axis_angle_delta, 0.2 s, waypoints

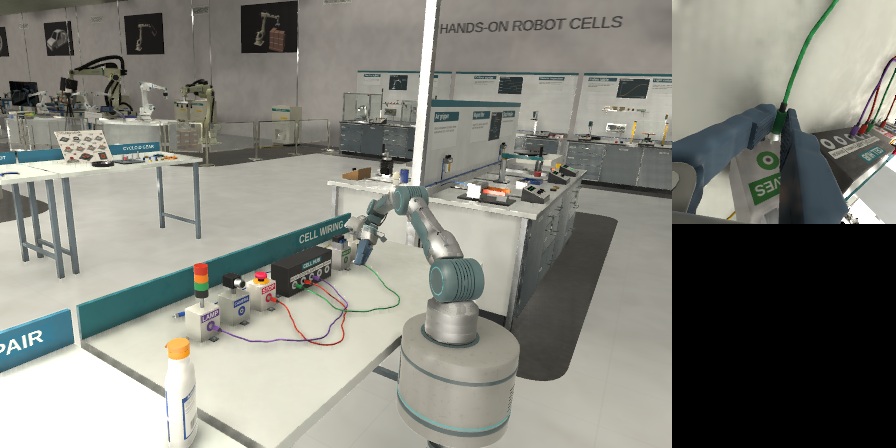R 508 -455 46, 10 53 -84, 15 83 54, 12. Base. Camera -143 1298 736, 38 -88 -27, -91 -41 4

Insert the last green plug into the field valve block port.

position: 0.4 -0.1 -0.1; rotation: 0.20 -0.97 0.11 0.6; gripper: 0.7
base: 0.0 0.0 0.0
